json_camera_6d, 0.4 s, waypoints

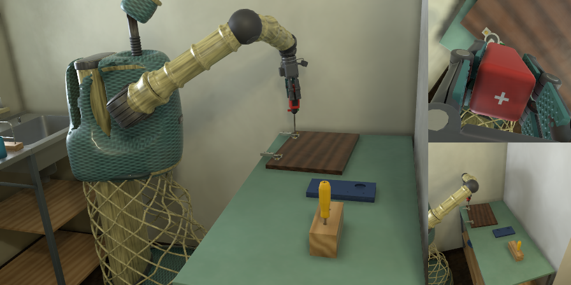R 356 -215 2002, 19 93 32, 3 32 -95, 42. Base. Camera 702, -9 -94 -32
{"arm": {"position": [0.356, -0.215, 2.002], "rotation": [0.982, -0.188, -0.030, 0.032, 0.321, -0.946], "gripper": 0.042}, "base": [0.000, 0.000, 0.000]}

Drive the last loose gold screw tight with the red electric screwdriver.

{"arm": {"position": [0.373, -0.227, 2.033], "rotation": [0.982, -0.183, -0.049, 0.013, 0.326, -0.945], "gripper": 0.032}, "base": [0.000, 0.000, 0.000]}
